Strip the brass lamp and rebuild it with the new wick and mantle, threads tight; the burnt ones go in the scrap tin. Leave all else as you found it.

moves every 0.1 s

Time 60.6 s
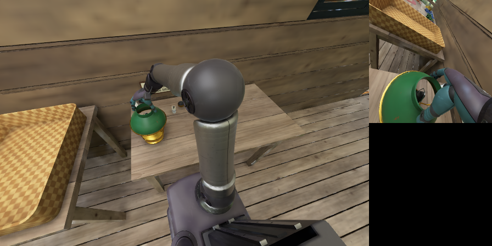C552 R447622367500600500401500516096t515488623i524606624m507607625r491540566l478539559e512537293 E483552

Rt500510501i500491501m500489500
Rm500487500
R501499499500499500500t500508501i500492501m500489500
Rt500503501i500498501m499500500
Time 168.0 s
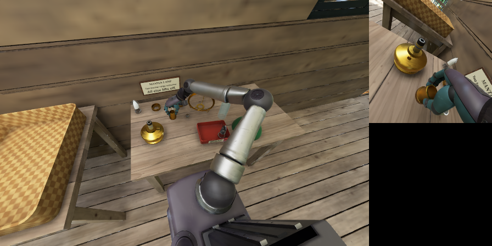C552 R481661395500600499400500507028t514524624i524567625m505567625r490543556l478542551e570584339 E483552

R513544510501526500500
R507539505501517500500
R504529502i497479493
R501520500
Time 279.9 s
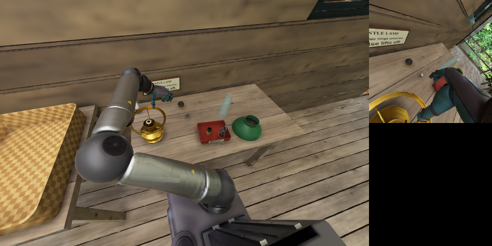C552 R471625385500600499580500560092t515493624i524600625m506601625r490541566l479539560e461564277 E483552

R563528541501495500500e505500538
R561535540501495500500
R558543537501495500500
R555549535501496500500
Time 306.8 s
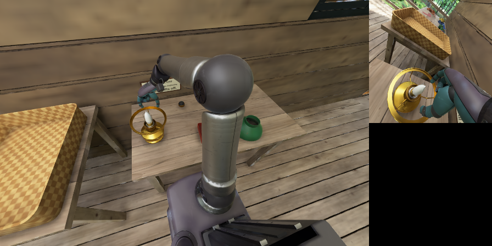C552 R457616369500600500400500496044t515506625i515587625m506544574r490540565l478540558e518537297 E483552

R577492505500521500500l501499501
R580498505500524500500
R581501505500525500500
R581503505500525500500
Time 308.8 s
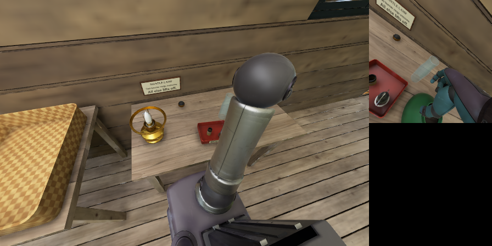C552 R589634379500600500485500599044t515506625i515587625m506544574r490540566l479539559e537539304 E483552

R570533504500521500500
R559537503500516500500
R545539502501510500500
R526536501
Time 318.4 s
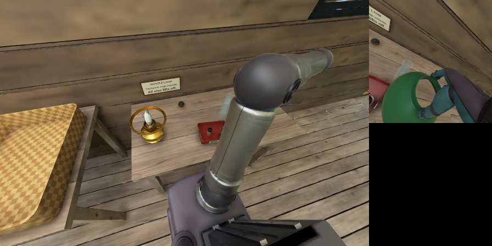C552 R599603379500600500497500600085t515498625i524598626m506598626r490542556l478542551e534537298 E483552

R424475493500481500500
R423478493500480501500
R422481492500479501500
R422484492500480501500
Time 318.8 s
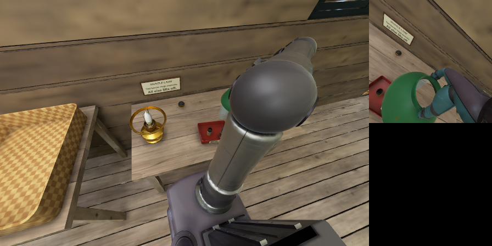C552 R573595377500600500475500597085t515498625i524598626m506598626r490542556l478542551e529533283 E483552

R422485493500480500500
R421486493500480500500
R421488493500479500500
R421489493500479501500
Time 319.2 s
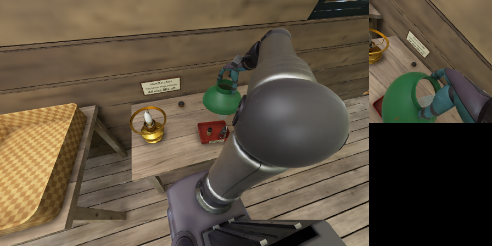C552 R547591375501600500453500588085t515498625i524598626m506598626r490542556l478542551e527532272 E483552

R421491493500480501500
R421492493500480501500
R421493493500480500500
R421494493500480500500
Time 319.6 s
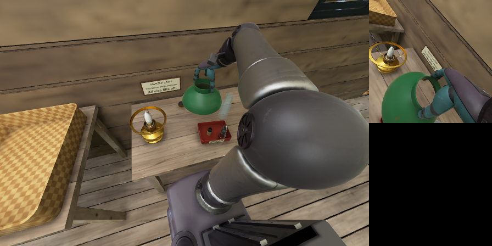C552 R520588374500600500433500574085t515498625i524598626m506598626r490542556l478542551e528533268 E483552

R421495493500480500500
R421496493500480501500
R421498493500480501500
R421500492500480501500
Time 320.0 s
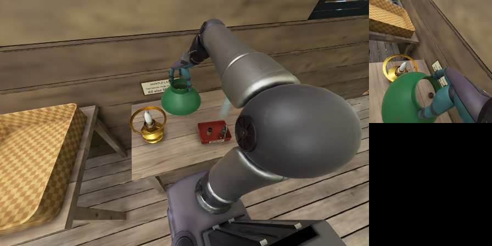C552 R493587372501600500418500557085t515498625i524598626m506598626r490542556l478542551e528532272 E483552

R421503493500480501500
R421505493500480501500
R423509493500481501500
R426514493500484501500
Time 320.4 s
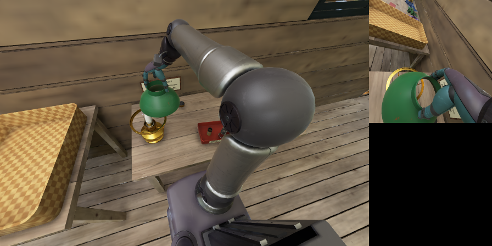C552 R466589370500600500407500536085t515498625i524598626m506598626r490542556l478542551e524533281 E483552

R438521493500488501500
R453525495500493501500
R473526496
R488523498
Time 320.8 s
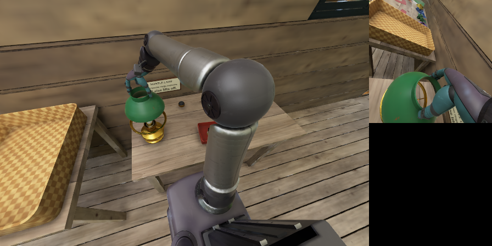C552 R448597368500600500403500526085t515498625i524598626m506598626r490542556l478542551e519534289 E483552

R498515499
R501507499
hold
hold
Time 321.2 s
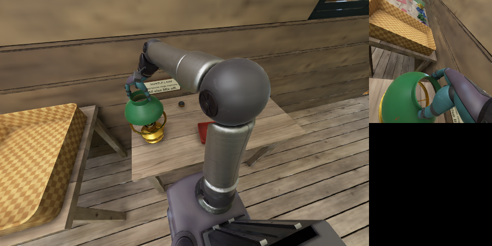C552 R447601368500600500403500526085t515498625i524598626m506598626r490542556l478542551e518535290 E483552

hold
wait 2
R503498500
Rt502525501m500488500
R503499500
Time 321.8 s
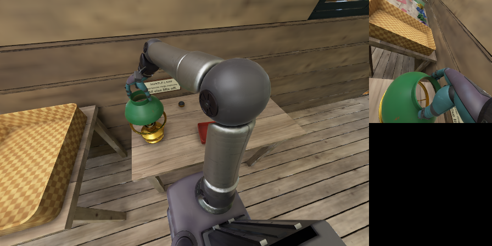C552 R447601368500600500403500526085t515498625i524598626m506598626r490542556l478542551e518535290 E483552

hold
R502499499
hold
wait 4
R502507500
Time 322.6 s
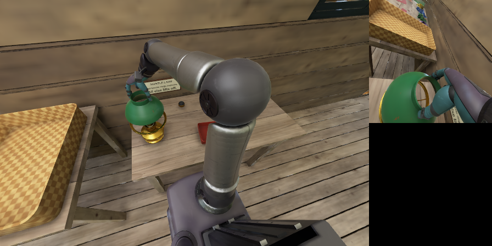C552 R447601368500600500403500526085t515497625i524598626m506598626r490542556l478542551e519535289 E483552

R502517501
R501530501e493502506
R501537500
R501537499
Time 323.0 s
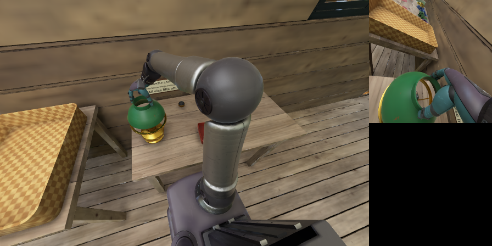C552 R447612369500600500403500526085t515497625i524598626m506598626r490542556l478542551e517535291 E483552

R502530499
R502521499
R502515499
R501511499
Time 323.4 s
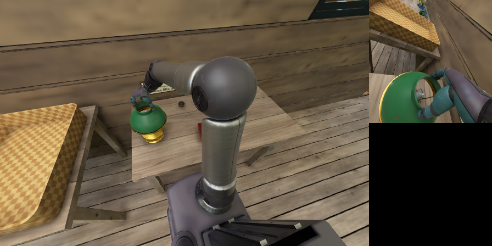C552 R447619369500600500403500526085t515497625i524598626m506598626r490542556l478542551e516536293 E483552

R501509499t500524501
hold
hold
R501500499
hold
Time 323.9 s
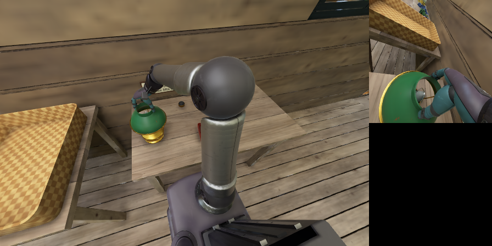C552 R447622369500600500403500526085t515497625i524598626m506598626r490542556l478542551e516536294 E483552

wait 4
R501500499
hold
hold
R501500499500499499500t501512501i499493501m500494500
Rt501500500i500499500m500499500
Rt500498500i500502500m500502500
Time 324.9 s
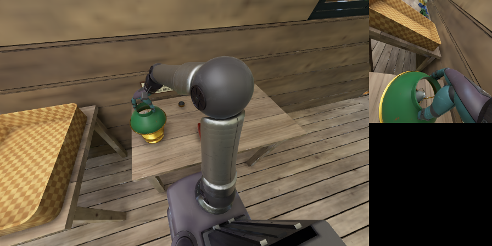C552 R447622369500600500403500525088t515495624i524599626m506598626r490542556l478542551e515536295 E483552

R502500499500499500500t500497500i500504500m500504500
Rt500495499i500505499m500507500r500499502l500499502
R501499499t500494499i500504499m500506500r501497503l500499504
R501493499i500504499r500499506l500499503
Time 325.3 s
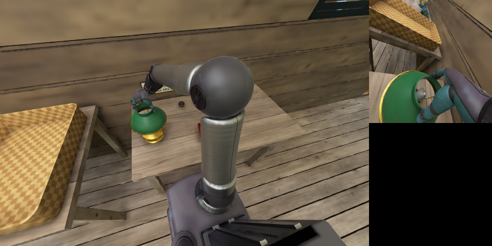C552 R447622369500600500403500524096t515488623i524605624m506605626r490540559l478540554e515536295 E483552

R501485500i500501499r500500504l501498503
R503472500r500500503l501499503
R507462502r500500502l501499504
R519455505500503500500r500500502l500500503
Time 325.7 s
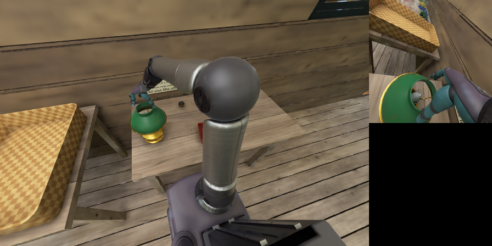C552 R448613369500600500403500524096t515488623i524602626m506606626r490540563l479539558e517536292 E483552

R535453511500507500500r500500502
R552459516500512500500r500500502
R564467520500515500500
R572477523500517500500r500500501
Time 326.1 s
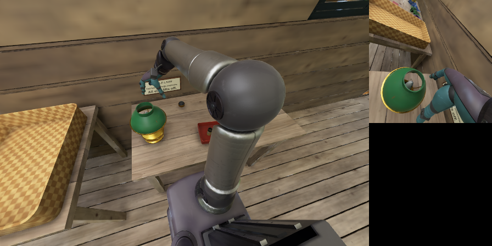C552 R465600375500600500407500537096t515488623i524601626m506606626r490540566l478539559e521534286 E483552

R575484524500518500500
R577491524500518500500l501500500
R578495524500518500500
R578500525500518500500
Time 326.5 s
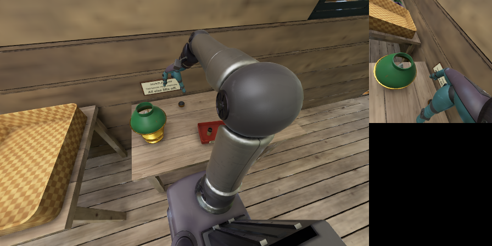C552 R491597383500600500417500556096t515488623i524601626m506606626r490540566l479539559e524533284 E483552

R578502525500519500500
R577505525500519499500
R577507524500518499500
R577510524500518499500
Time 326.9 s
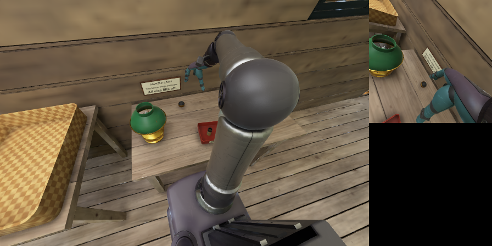C552 R516598391500600500431500572096t515488623i524601626m506606626r490540566l479539559e525534287 E483552

R577513524500518500500
R576515524500519500500
R576517524500519500500
R574520523501518499500e507511534
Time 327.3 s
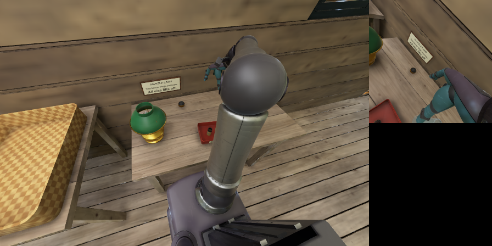C552 R542604400499600499448500586096t515488623i524601626m506606626r490540566l479539559e528536296 E483552

R573523523501518499500
R571528523501518499500
R569533521500517500500
R558538517500513500500
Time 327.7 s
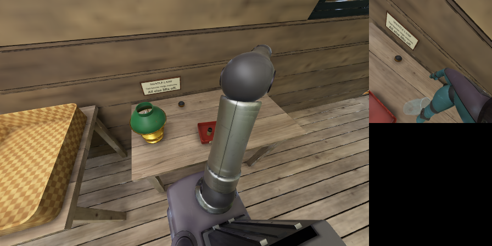C552 R566613407500600500467500594096t515488623i524601626m506606626r490540566l479539559e532541309 E483552

R544541513500508500500
R526537507
R512530503501502499500
R504518500
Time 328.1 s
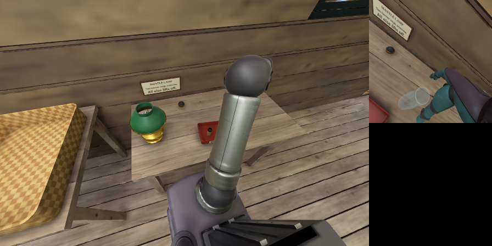C552 R575626410500600500472500596096t515488623i524601626m506606626r490540566l479539559e537546317 E483552

R501509499
hold
R499500499
hold
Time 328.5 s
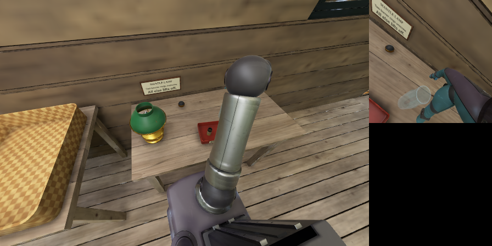C552 R575627410500600500472500596096t515488623i524602626m506606626r490540566l479539559e537546317 E483552

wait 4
R499499499
hold
hold
R499507498t500516502i500491500m500489500
R499516497
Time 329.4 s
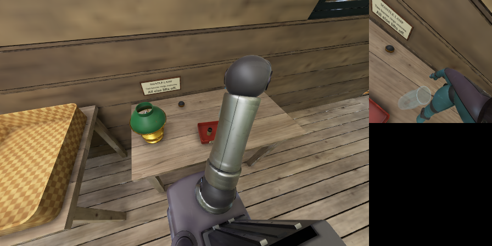C552 R574627410500600500472500596095t515491623i524600626m506603626r490540566l479539559e537546317 E483552

R499525497i500491499m500490499
R499528498i500499499
R500526498t500496499i500498500m500495500
R500520499t500497499i500499500m500499500
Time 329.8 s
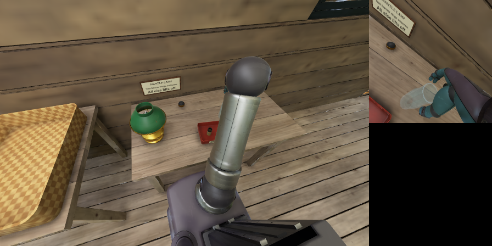C552 R574636410500600500472500596074t515503625i523591625m506592625r490540566l479539559e538547319 E483552

R500511498t500503500i500496500m500498500r500500499
R500504499t500502500i500499500r500500501
Rt500502500i500498500m500497500r500500501
Rt500506500i500497500m500495500r500500498l500500499
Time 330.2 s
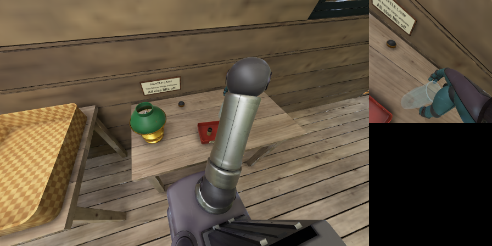C552 R574639409500600500472500596071t515504625i523589625m506590625r490540566l479539559e539548320 E483552

Rt500501500i500499500m500499500r500500499l500500501
Rt500499500i500502500m500502500r500500501l500500501
Rr500500501
hold
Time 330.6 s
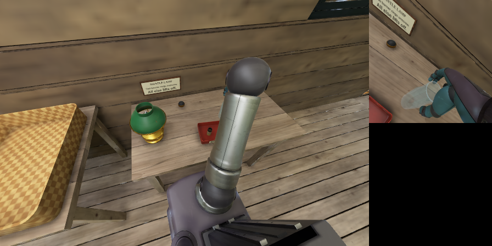C552 R574639410500600500472500596070t515505625i523589625m506590625r490540566l479539560e539548320 E483552

hold
Rt500504500i500494500m500494500
R500499499500499500500t500510500i500488500m500488500
Rt500510500i500488500m500488500
Rt500509500i500488500m500488500
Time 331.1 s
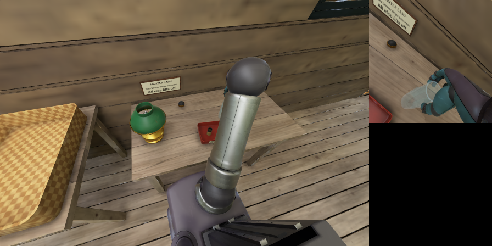C552 R574639410500600500471500596049t515514625i523577625m506578625r490540566l479539560e539548320 E483552

Rt500509500i500495500m500495500
Rt500498500i500499500m501500500
Rt501513498i499494499m500494498r500500499l500500498
R500499499t502528493i499485497m500486496r500500497
R500493499500499500500t503539488i498480495m499481494l501500497
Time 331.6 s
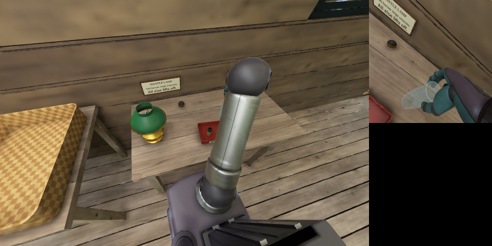C552 R574639410500600500471500596044t515516625i524575626m506575625r490540565l478539559e539548320 E483552

R498485498r500500497
R492471496t503539487i497477494m500478493r500500497l501501497
R482459493500497500500r500500497e484487482
R469449489500494500500r500500497l500500498
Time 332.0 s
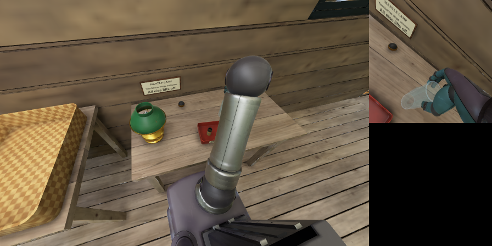C552 R572632409500600500470500595042t515517625i524574625m506574625r490540561l479540555e537546317 E483552

R457445485500490500500t503538487i498478494m499480493r500500497l500500498
R449444482500487500500t503536489i498480495m499481494l500500498
R445446480500485500500t502533490i498482495m500483494r500501498l500501498
R442448479500484500500t502532491i498482496m500484495l500501498
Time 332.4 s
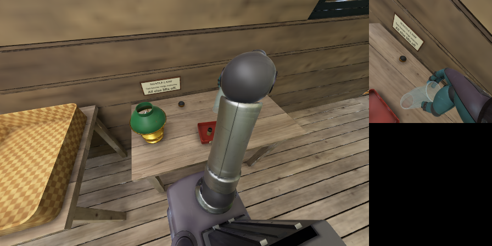C552 R556613404500600500457500590042t515516625i524574625m506574625r490540558l479540553e531539305 E483552

R440450479500484501500t502530492i498483496
R439451478500484501500r499501499l500501499
R439453478500484501500t502530492i497484496m500485495
R437455478500484500500r500501499
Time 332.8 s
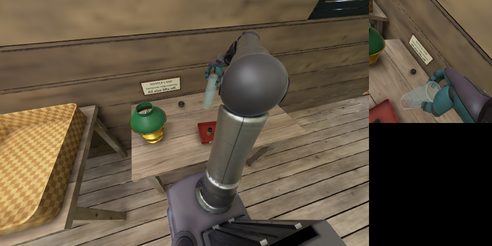C552 R536597397500600501441500581043t515516624i524574625m506574625r490541557l478542551e527535294 E483552

R437456478499484500500r500502499
R436457477499484500500t503533491i498482496m500484495
R436458477500484500500t503534490m500483494
R435460476500484500500
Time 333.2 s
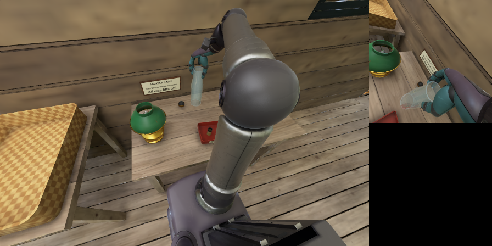C552 R514583390501600500427500568043t515516624i524574626m506574625r490543556l478542551e525534287 E483552

R434461476500484501500
R433463476500484501500t502533491
R433464476500484501500
R432467476500483500500
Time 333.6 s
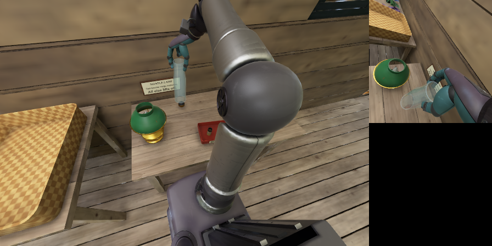C552 R491570383500600500416500553043t515516624i524574626m506574625r490543556l478542551e524533284 E483552

R431469475500483500500t503532492m499484495
R429473475500484500500
R429478475500485501500
R431487475499486501500
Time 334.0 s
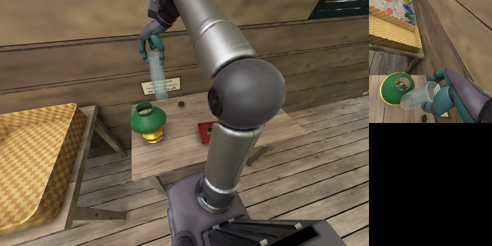C552 R467561375501600500407501536043t516516625i524574626m505574625r490543556l478542551e521534288 E483552

R437497477500488501500
R451512481500492500500
R466524486500495501500
R482528492
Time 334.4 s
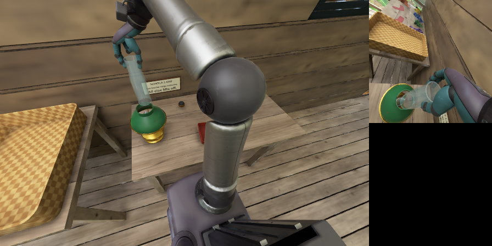C552 R449563369501600500403501526043t516516625i524573626m505573625r490543556l478542551e518535291 E483552

R493525496t502531492i498483496
R499516498
hold
Rt502533491m501484495
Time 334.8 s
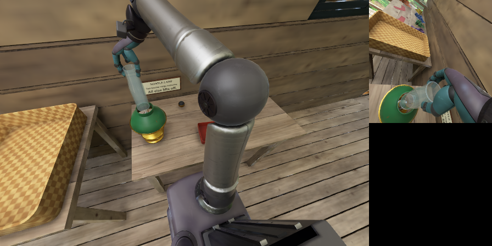C552 R446570368500600500403500525043t516516625i524573626m505573625r490543556l478542551e518535290 E483552

hold
hold
hold
hold
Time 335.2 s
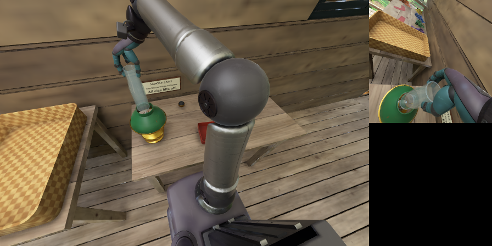C552 R446571368500600500403500525043t516516625i524573626m507574625r490543556l478542551e518535289 E483552

hold
hold
R503499500
Rt502532492
hold
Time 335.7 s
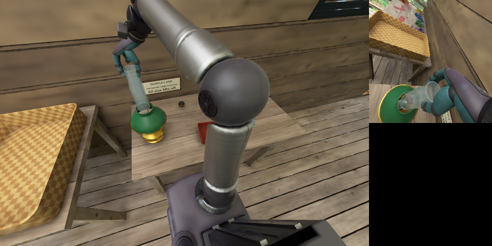C552 R447571368500600500403500525043t516516625i524573626m507574625r490543556l478542551e518535289 E483552

hold
hold
R502506501
R502515503
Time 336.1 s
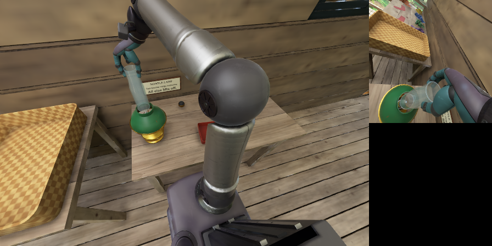C552 R447572368500600500403500525043t516516625i524573626m507574625r490543556l478542551e518535290 E483552

R502529503
R502540501
R502548500
R502551499e497499498
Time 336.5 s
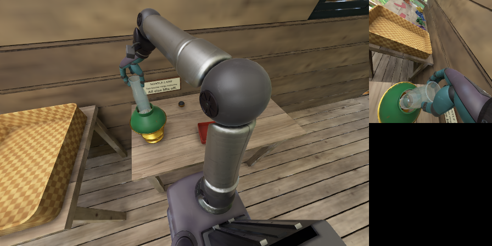C552 R447585369500600500403500525043t516516625i524573626m507574625r490543556l478542551e519535289 E483552

R502552499
R501549499
R502540499
R502528499
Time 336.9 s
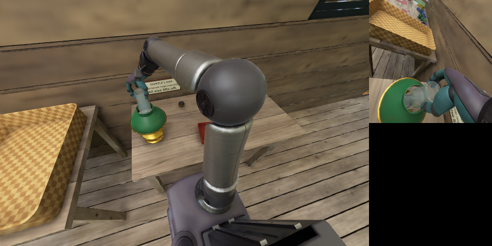C552 R447602369500600500403500525043t516516625i524573626m507574625r490543556l478542551e517535290 E483552

R502516499
hold
hold
hold
hold
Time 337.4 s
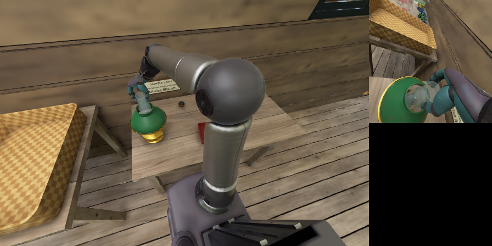C552 R447605369500600500403500525043t516516625i524573626m507574625r490543556l478542551e517535290 E483552

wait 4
R500501499
R500503499
R500505499500499500500
R500505499
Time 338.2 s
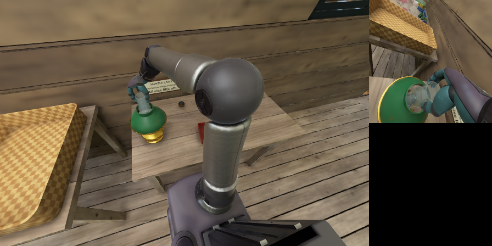C552 R447606369500600500403500525043t516516625i524573626m507574625r490543556l478542551e517535291 E483552

R501505500
R501504500
hold
R502501499
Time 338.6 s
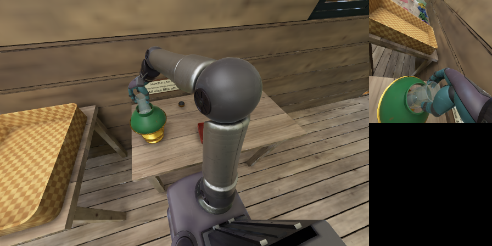C552 R447607369500600500403500524043t516516625i524573626m507574625r490543556l478542551e517535291 E483552

hold
hold
hold
R501502499
R501506499
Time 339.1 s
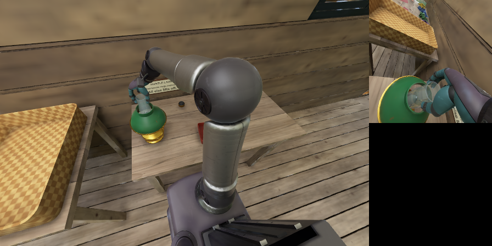C552 R447608369500600500403500524043t516516625i524573626m507574625r490543556l478542551e517535291 E483552

R501509499
R501508500
hold
hold
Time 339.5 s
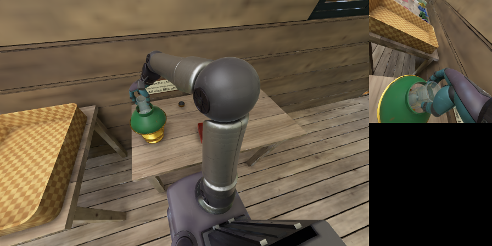C552 R447611369500600500403500524043t516516625i524573626m507574625r490543556l478542551e516536292 E483552

R502500499
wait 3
R501500499t501517497i499491498m500492497
Rt500499500i500499500m500499500
Rt500498500i500502500m500502500
R501500499500499500500t500497500i500504500m500504500
Rt500493500i499511500m500511500r500499502l500499501
